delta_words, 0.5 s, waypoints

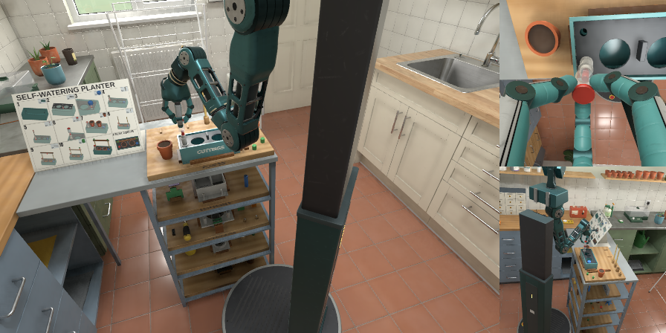R -267 472 897, -8 99 6, 96 10 -27, 17, tips 0 -16 151, 15 9 152, -15 9 152. Base. Camera 661, -3 61 79, 100 4 0

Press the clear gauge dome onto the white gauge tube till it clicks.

R down 25 tipaway 0 close 15t500519489i474486482m526486482 B500500500
